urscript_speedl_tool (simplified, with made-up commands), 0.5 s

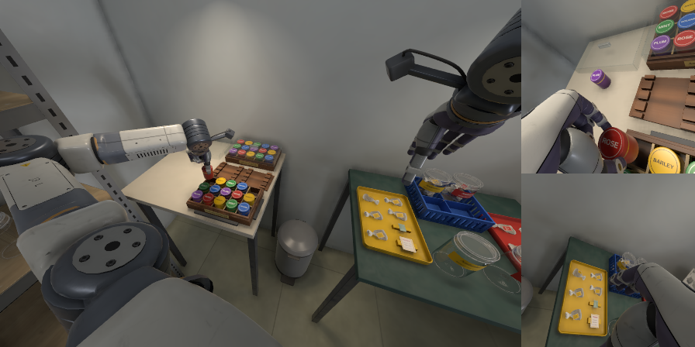R 301 208 275, 0 100 0, 64 0 77, 96, tips 15 -12 123, 21 106 124, 4 106 125, -13 107 122, -28 104 102. L -214 431 545, -1 100 0, 44 0 -90, 23, tips 15 -20 125, 14 -71 126, 7 -45 63, -10 -42 56, -22 -42 51. Base. Camera 543, 0 65 76, 100 0 0

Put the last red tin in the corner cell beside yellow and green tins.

right: speedl(in_tool([0.000, 0.000, 0.000, 0.00, 0.00, 0.00]), a=5)
right: rq_move(0)
right: set_thumb([0.000, 0.000, 0.000])
right: set_index([0.000, 0.000, 0.000])
right: set_middle([0.000, 0.000, 0.000])
right: set_ring([0.000, 0.000, 0.000])
right: set_little([0.000, 0.000, 0.000])
left: speedl(in_tool([0.001, 0.001, 0.028, -0.02, 0.01, 0.02]), a=5)
left: rq_move(234)
left: set_thumb([0.000, 0.000, 0.000])
left: set_index([0.000, 0.000, 0.000])
left: set_middle([0.000, 0.000, 0.000])
left: set_ring([0.000, 0.000, 0.000])
left: set_little([0.000, 0.000, 0.000])
set_base([0.000, 0.000, 0.000])
